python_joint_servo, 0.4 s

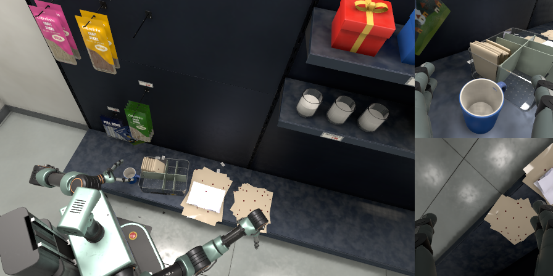R joints 57 0 57 0 -115 -90, 655 -237 523, 0 0 -100, 0 100 0, 126, tips 0 -75 146, 12 74 147, -12 74 147. L joints -60 46 93 54 40 84, 269 493 315, 95 6 -31, 6 -100 0, 126, tips 0 75 145, 12 -74 147, -12 -74 147. Torso joints 254. Camera 206 -414 1989, 32 44 -84, 86 -51 6
right.servo_j([0.996, 0.000, 1.003, -0.001, -2.001, -1.572])
right.gripper.move(0.126)
right.move_thumb(0.000, -0.075, 0.146)
right.move_index(0.012, 0.074, 0.147)
right.move_middle(-0.012, 0.074, 0.147)
left.servo_j([-1.040, 0.805, 1.622, 0.942, 0.700, 1.462])
left.gripper.move(0.126)
left.move_thumb(0.000, 0.075, 0.145)
left.move_index(0.012, -0.074, 0.147)
left.move_middle(-0.012, -0.074, 0.147)
torso.move(0.254)

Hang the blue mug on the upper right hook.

right.servo_j([1.005, -0.001, 1.002, -0.002, -2.007, -1.572])
left.servo_j([-1.055, 0.823, 1.638, 0.971, 0.706, 1.444])
torso.move(0.241)
